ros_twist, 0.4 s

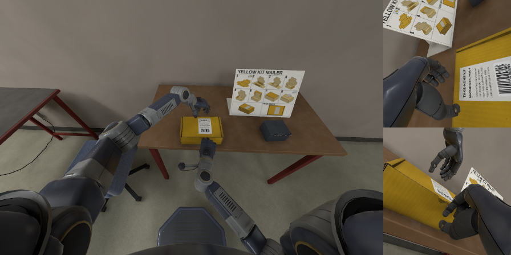R 475 -74 54, 63 -12 -77, 75 -14 64, 1, tips 15 35 124, 16 59 125, 6 44 75, -10 40 66, -22 39 59. L 648 -57 110, 14 0 -99, -44 89 -6, 56, tips 15 -13 125, 21 -86 126, 4 -81 126, -12 -80 122, -27 -81 109. Base. Head 0 52. Camera 109 -1 665, 62 0 -78, 0 -100 0

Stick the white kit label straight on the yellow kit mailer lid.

right_twist: {linear: {x: 0.009, y: -0.013, z: -0.001}, angular: {x: 0.00, y: 0.00, z: 0.00}}
right_gripper: {position: 0.001}
right_thumb: {thumb_x: 0.000, thumb_y: 0.000, thumb_z: 0.000}
right_index: {index_x: 0.000, index_y: 0.000, index_z: 0.000}
right_middle: {middle_x: 0.000, middle_y: 0.000, middle_z: 0.000}
right_ring: {ring_x: 0.000, ring_y: 0.000, ring_z: 0.000}
right_little: {little_x: 0.000, little_y: 0.000, little_z: 0.000}
left_twist: {linear: {x: -0.063, y: -0.052, z: -0.017}, angular: {x: -0.13, y: 0.32, z: 0.48}}
left_gripper: {position: 0.033}
left_thumb: {thumb_x: 0.000, thumb_y: -0.005, thumb_z: 0.000}
left_index: {index_x: 0.000, index_y: 0.018, index_z: 0.000}
left_middle: {middle_x: 0.000, middle_y: 0.018, middle_z: 0.000}
left_ring: {ring_x: 0.000, ring_y: 0.019, ring_z: 0.000}
left_little: {little_x: 0.000, little_y: 0.014, little_z: 0.000}
cmd_vel: {linear: {x: 0.000, y: 0.000}, angular: {z: 0.000}}
head: {pan: 0.00, tilt: 0.00}
